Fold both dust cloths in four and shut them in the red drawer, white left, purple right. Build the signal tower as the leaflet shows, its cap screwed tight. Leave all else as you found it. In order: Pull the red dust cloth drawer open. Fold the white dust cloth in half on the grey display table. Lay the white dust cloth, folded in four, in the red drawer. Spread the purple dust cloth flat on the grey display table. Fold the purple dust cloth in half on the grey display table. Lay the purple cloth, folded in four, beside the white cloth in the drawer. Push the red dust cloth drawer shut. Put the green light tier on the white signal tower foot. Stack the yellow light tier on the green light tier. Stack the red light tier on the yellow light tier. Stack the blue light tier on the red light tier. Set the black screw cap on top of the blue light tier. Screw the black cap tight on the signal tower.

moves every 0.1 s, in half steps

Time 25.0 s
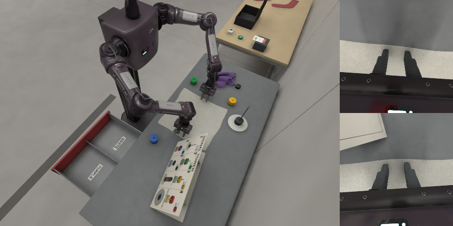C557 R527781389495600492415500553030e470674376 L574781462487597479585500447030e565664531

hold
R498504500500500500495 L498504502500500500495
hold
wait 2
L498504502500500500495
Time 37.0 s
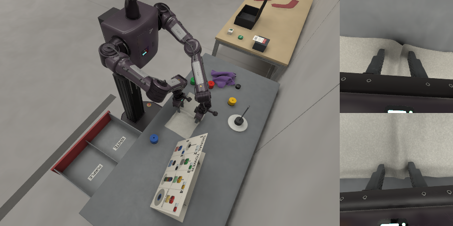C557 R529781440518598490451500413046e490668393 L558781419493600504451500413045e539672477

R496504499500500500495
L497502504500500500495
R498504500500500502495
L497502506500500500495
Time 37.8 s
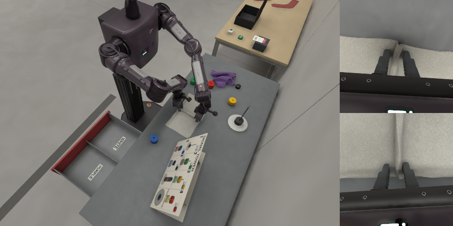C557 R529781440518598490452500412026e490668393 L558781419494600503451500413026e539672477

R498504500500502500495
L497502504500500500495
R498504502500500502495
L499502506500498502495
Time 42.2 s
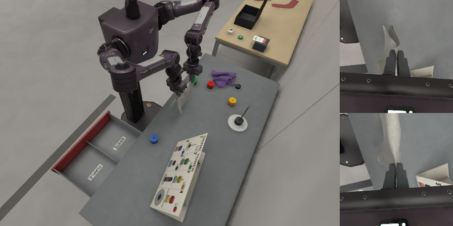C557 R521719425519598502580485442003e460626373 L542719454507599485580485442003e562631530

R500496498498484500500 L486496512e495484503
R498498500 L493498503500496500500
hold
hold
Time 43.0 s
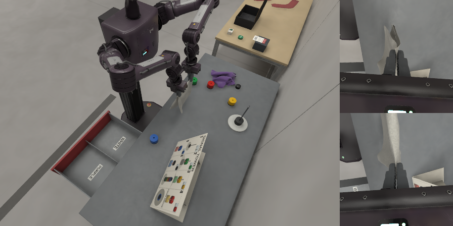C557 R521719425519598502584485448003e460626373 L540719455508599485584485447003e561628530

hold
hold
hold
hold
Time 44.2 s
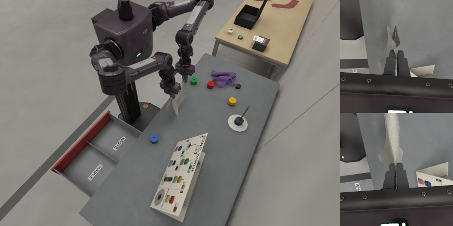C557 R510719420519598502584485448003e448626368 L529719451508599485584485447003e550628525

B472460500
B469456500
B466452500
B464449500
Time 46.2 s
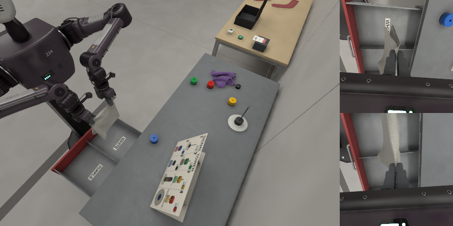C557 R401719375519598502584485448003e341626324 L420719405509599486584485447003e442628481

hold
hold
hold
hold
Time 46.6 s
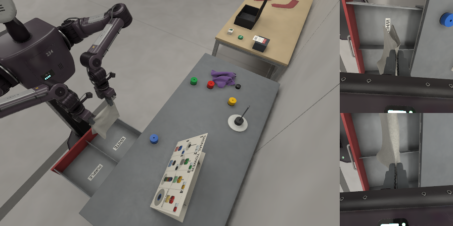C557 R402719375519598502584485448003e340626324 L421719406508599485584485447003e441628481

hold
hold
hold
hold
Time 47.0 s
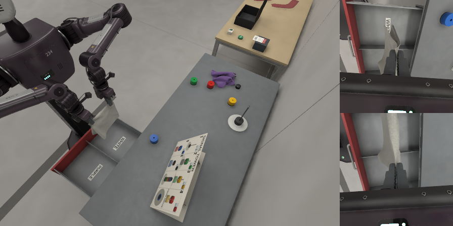C557 R401719375519598502584485448003e340626324 L420719406509599485584485447003e441628481

hold
hold
R509518495 L509518495
R522538487 L522538487
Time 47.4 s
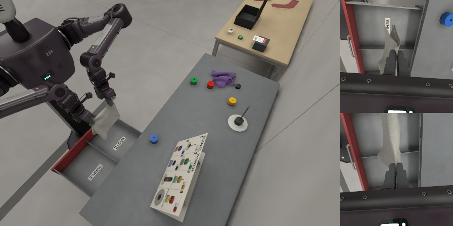C557 R402720375519598502584485448003e341627324 L421720405508599485584485447003e442629480

R538560475502500502500 L538560477502500502500
R549578469 L549578471
R554586468502500500500 L553586470500500502500e507544467
R553584470502500500500 L553584470500500502500
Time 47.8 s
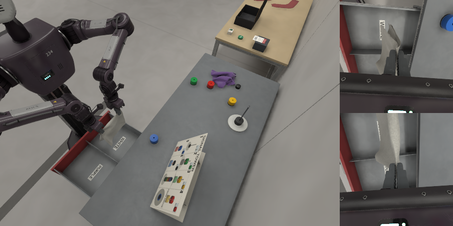C557 R413737369517598504584487448003e349636324 L432737399506599487584488447003e444638474

R551582471 L551584469
R549584469500500500500 L549584471500500500500
R547588471 L547588473500500500500
R542592476502500500500e544556531 L542592476500498502500e493556452
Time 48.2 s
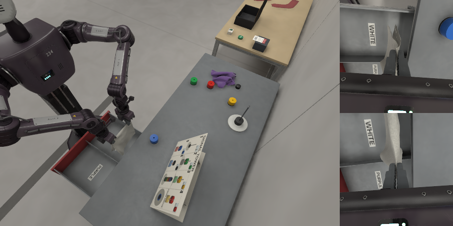C557 R424756362516599504584489447003e358648328 L443756392505599488584489447003e444650465

R524598486 L524598486e489558456
R507598497 L505598497
R482590513497500495500e504570511 L482590511497500495500
R462576525495500493500e488568498 L462576523497500493500e495564509
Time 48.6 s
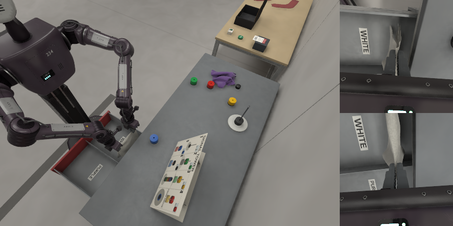C557 R426778361516599504584489447003e363661333 L446778391505599487584489447003e442662459

R450564533495500493500e477564492 L448564533495500493500
R446556534495500493500e473558492 L446558536495500491500
R446554536495500491500 L446554536493500491500
R444556536495500491500 L442556536493500493500e491552521
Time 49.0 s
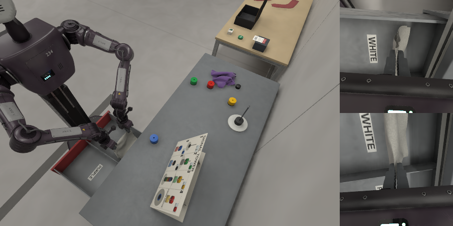C557 R415792368522598500583482448003e357674331 L434792399511598484583482448003e441673463

R444556536495500491500e477550503 L444556536495500493500e488558526
R446554536495500491500e469556503 L446554536495500491500e486554522
R444554536495500491500e472554508 L444554534493500491500e482556526
R444552534495500491500e470556510 L444552536495500493500e479554521
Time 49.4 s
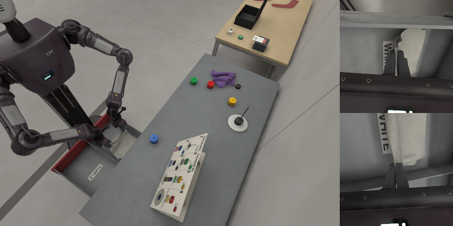C557 R403805376528596497582475449003e352685332 L422805406517596480582475449003e438685469

R449546531495500493500e474548512 L450546533495500493500e479544515
R457538528497500493500e484536514 L457538528495500493500e479542519
R462534526499500496500e482534511 L460534526497500495500e481538517
R462530525499500496500e476536511 L464530525496500497500e481534517
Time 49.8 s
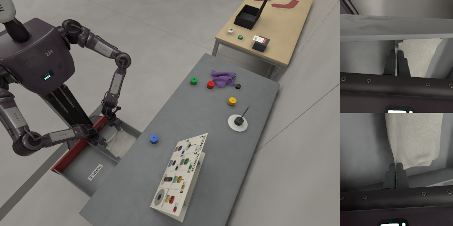C557 R393814382532595494581470449003e346694334 L412814413522595477581470449003e433695473

R466524521497500495500e482528511 L466524521498500498500e481530517
R471520518498500498527 L471520518498500498527e484522510
R484510512 L482510511498500498500
R493502503
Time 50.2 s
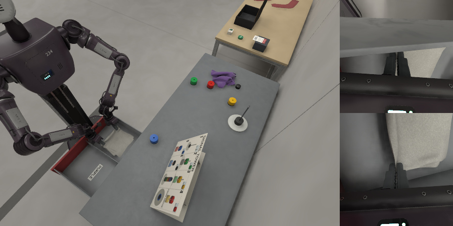C557 R387819386534594493580468450003e344699336 L406819416523594476580467450003e430699476

hold
L500500500
hold
hold
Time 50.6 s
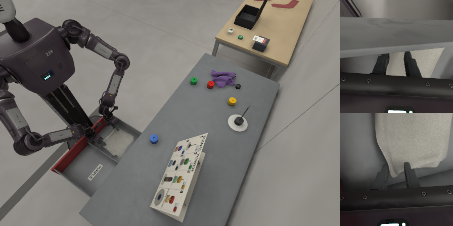C557 R387819386534594493580468450030e344699336 L406819416523594476580467450030e430699476

hold
hold
R500500500
hold
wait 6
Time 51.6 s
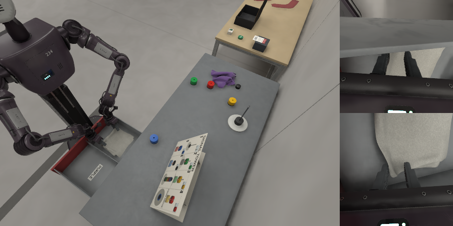C557 R387819386534594493580468450030e344699336 L406819416523594476580467450030e430699476

R493478505 L495478503
R489452506 L491452507502500502500
R491426505502500502500 L491426507
R498408502501502504500 L498408502502500502500e525462532
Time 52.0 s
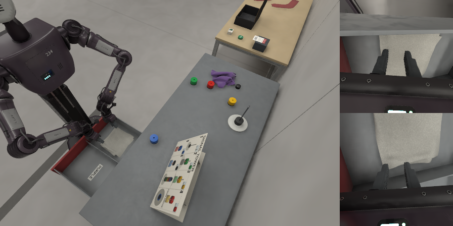C557 R385806387532594494580469449030e342694332 L405806417522595477581469449030e433695480

R512402490502504502500 L513404492502500502500e524460526
R523406479504510501500 L527408482502500502500e521464519
R525418471506528501500 L531420481e516470513
R519430467508546501500 L529432484502500500500e513472506
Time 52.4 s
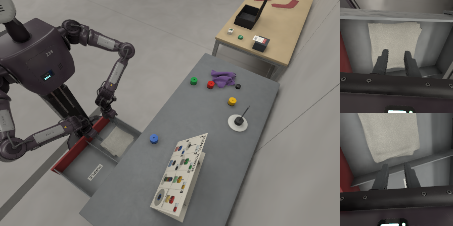C557 R390787382531595493572472436030e337686324 L410787414520595477581471449030e438687485

R511440465510554500500 L522442485502500502500
R507446469512558500500 L520448487502500502500
R505448468512560500500 L518452489504500503500
R507450469512558500500 L518452489
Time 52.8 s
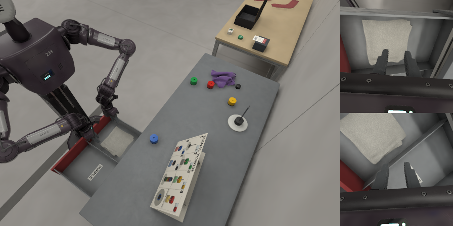C557 R392774374527596489537479409030e332685322 L415776411519596479581473449030e440682486

R507452469512558500500 L520452489502500502500
R506452473512558500540 L521454493502500502540
R506454475514558500540e509484497 L523456497500500502540
R506456475514560500540e516462488 L522456499499500504540
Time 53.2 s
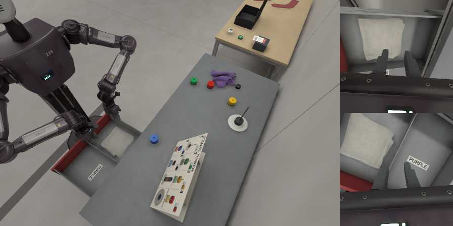C557 R394764368522597489493490401030e331683321 L420766409517596479582475448032e442677487

R506456475514560500540e521444485 L524456500499500504540
R506458475514558500540e517438484 L524458502499500504540
R508458477516558500540e512436486 L524458502499500504540
R507460479516558498540e504440486 L524458504499500504540
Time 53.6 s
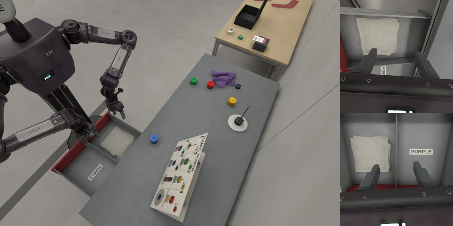C557 R396755362518598491450501413073e334670317 L426756409513597479583477449082e443671490

R507460479516556498540e496452489 L525460506499502504535
R507460479516556498530e489462490 L525460506499502504500
R507462479516558498500e487470492 L525460506499500504500
R507464479516558498500e483476491 L525462508499500504500
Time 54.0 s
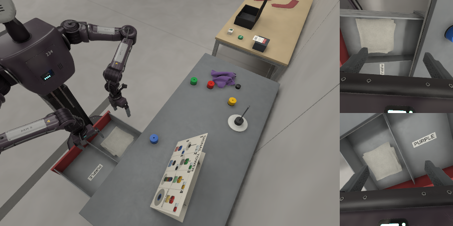C557 R398747357516599497418512444110e332661315 L432748411510597478583480448109e443666495

R507462479518556499500e483470493 L525460506497500504500
R507462481518556499500e481474493 L525460508499500504500
R507462481516556498500 L527460508499502504500
R507462479516558498500 L527460508497502504500
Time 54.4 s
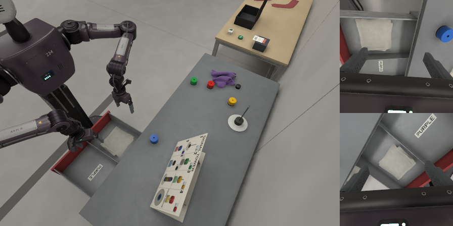C557 R400738352517598503402518486110e327656313 L438739412507597477583482447109e443662500

R509462479516558498500 L527460508497500504500
R509462479516556498500 L525462508499500504500e499478506
R509462479516556498500 L525460506499500504500e501466508
R507464479516556498500 L525462508499500504500e501466504
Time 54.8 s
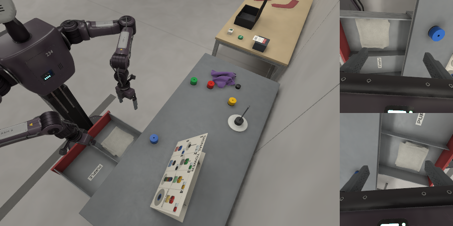C557 R402730347521598507407517532110e322655312 L444730414504597476584484448109e443656503

R505468483514546498500 L521466507499500504500e501480504
R506474487510534498500 L516474504e502488502
R503488496506520499500 L508488503e502494498
R500496500 L502496502
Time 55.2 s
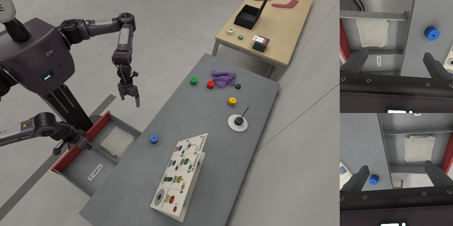C557 R403726345523597509417515553110e319654312 L448726414502597476584485448109e442653504

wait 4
L498498502
R498498502
hold
R498498502
hold
R498498502
B501501500
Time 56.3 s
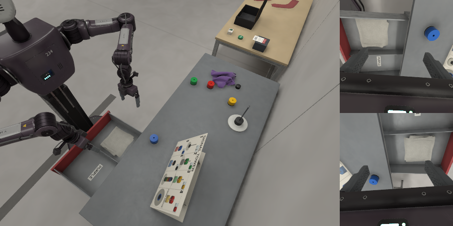C557 R403726345523597509416515553110e319654312 L448726414502597476584485448109e442653505

B502504500
B503509500
B505514500
B507518500
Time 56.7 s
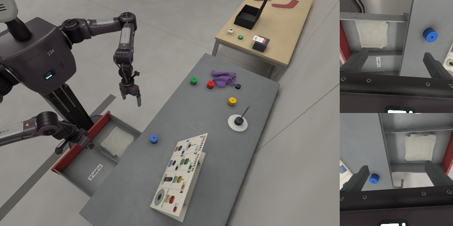C557 R406726347524597509417515553110e322654314 L450726416503597476584485447109e445653507

B508522500
B510526500
B512530500
B513534500
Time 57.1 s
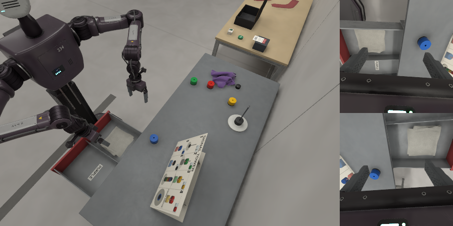C557 R416726354523597509417515553110e332654322 L460726424502597476584485448109e455653514

B514538500
B515542500
B517546500
B519549500
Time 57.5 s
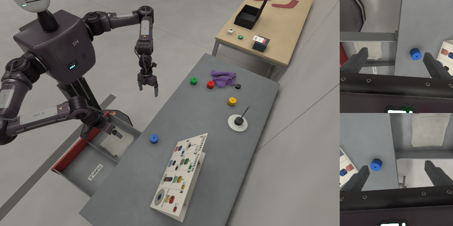C557 R432726366523597509417515553110e348654334 L476726436502597476584485448109e471653526

B520551500
B520554500
B521557500
B522559500
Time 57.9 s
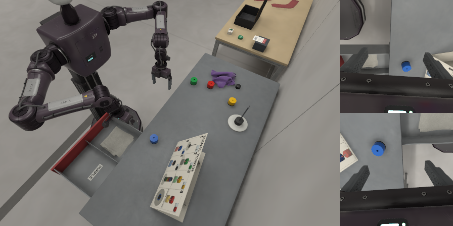C557 R453726382523597509416515553110e368654349 L497726451502597476584485447109e492653542

B523561500
B524563500
B525565499
B525565499
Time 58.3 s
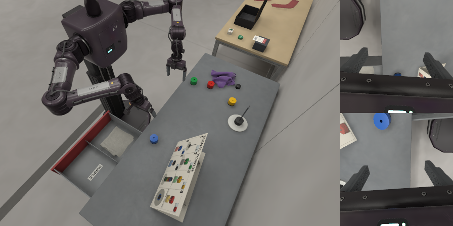C557 R477726400523597509417515553110e392654367 L521726469502597476584485447109e516653560

B525566500
B526568501
B526568500
B526567500
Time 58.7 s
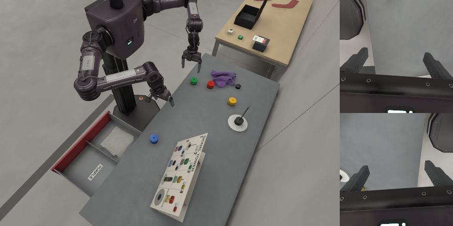C557 R502726419523597509417515553110e418654387 L547726489502597476584485447109e541653579

B525567500
B525567500
B525566499
B525565500
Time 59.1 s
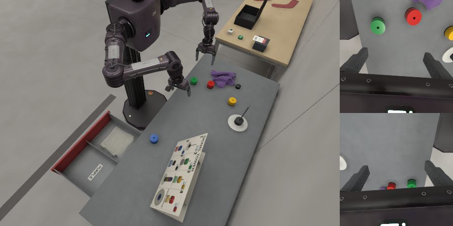C557 R528726439523597509417515553110e443654406 L572726508502597476584485447109e567653598

B524563500
B523561500
B522559500
B521557500
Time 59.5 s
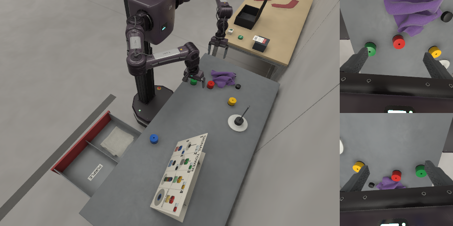C557 R552726457523597509417515553110e467654423 L596726526502597476584485447109e591653616

B521554500
B520551500
B519549500
B517546499
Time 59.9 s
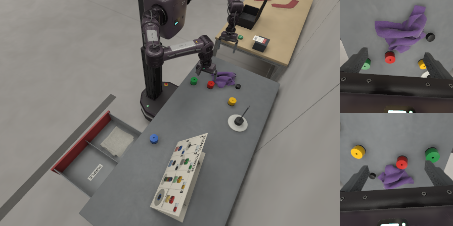C557 R572726471523597509417515553110e487654438 L616726541502597476584485447109e611653631

B515542499
B514538500
B513534500
B512530500
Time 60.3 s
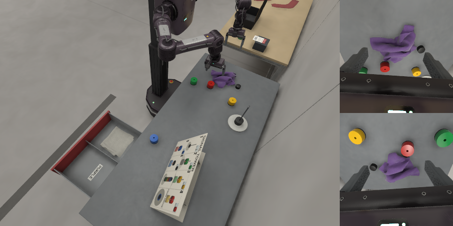C557 R586726483523597509417515553110e502654450 L631726552502597475584485447109e626653642

B510526500
B508522500
B507518500
B505513500
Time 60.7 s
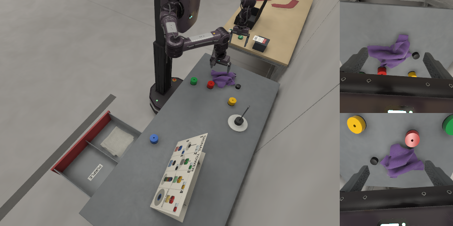C557 R595726489523597509417515553110e510654456 L640726558502597475584485447109e634653648

B503509500
hold
hold
hold
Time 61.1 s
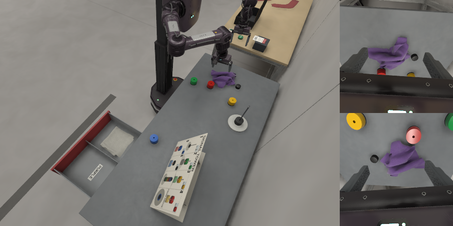C557 R597726491523597509417515553110e512654458 L641726560502597475584485447109e636653650

hold
hold
hold
R503508505498484500460 L488508496502494500460e506494487
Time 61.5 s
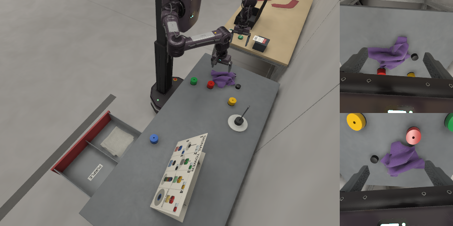C557 R597726490523597509417515553110e512654458 L641726559502597476584485447109e636653650

R507516507496468499460 L476516488504488503460e508490473
R509522507494458501460 L470522483504484503460e509494469
R513526510492452501500 L467526481504482501460e510506463
R515526510492450499460 L466526483506482501460
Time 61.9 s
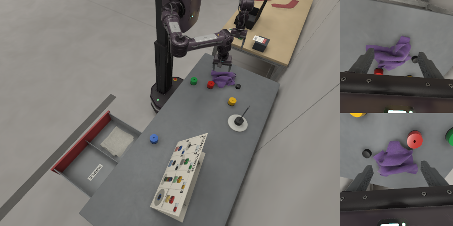C557 R599731492520597512404516525087e517655458 L635731556504598479589487457078e638652643

R513526510494450499460 L466526483506482503460
R511526510494452501460 L465528480504482503464
R511526510492452501460 L465528480504482503500e505504454
R513526510492450499460 L464526482504482503500e503494452
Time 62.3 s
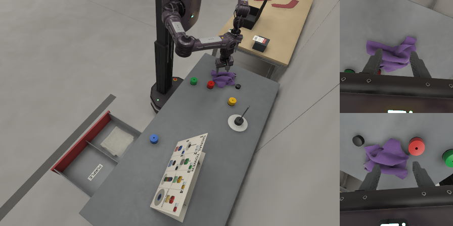C557 R603737494514598513402516486056e524655460 L628737551504598483595491470047e639654633

R513528510492450499473 L466524483504482503500e501500454
R513526510492450501500 L466526483506482503500
R513526510492450501500 L464528482506482503500
R513526508494450501500 L464528482506482503500
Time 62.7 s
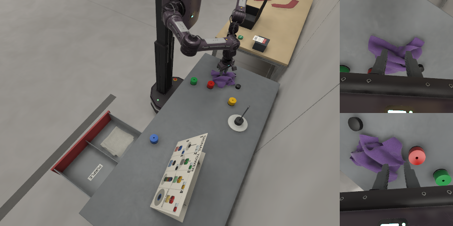C557 R606743496509599512415514449029e532656463 L621743547504599487598494483033e639656623

R513526508494450501500 L464526482504482503500
R513526508492452499500 L465526480504482503500e493506452
R513526510492452499500 L464526482506482503500e492496448
R513526510494450499500e541496522 L466526483506482503500e489506450
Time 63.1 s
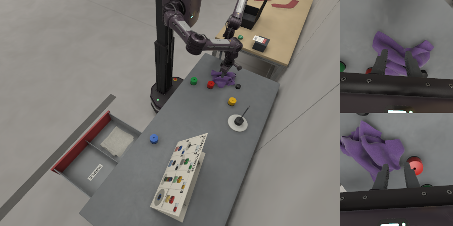C557 R609750497505599510441510420029e540657466 L613750542503600492600496497033e638658612

R513526508494450501500 L466528483504482503500e488516458
R513528506492450501500 L466530483504482503500
R513534508492450499500 L468534483504482503500
R511542508492450499500 L470540485504482503500
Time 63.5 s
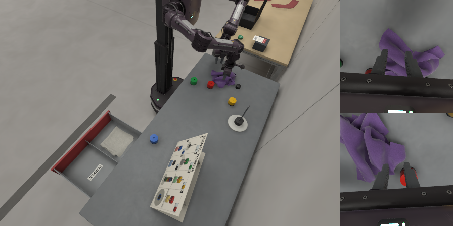C557 R612757499501600506476506403029e548656471 L606757538502600496599498511033e635663603

R509550505492452499500 L474550488504482503500
R505564505494458499500 L483564493504484503500
R501572504496464501500 L492574497504486503500
R500558502496476499500 L498560500
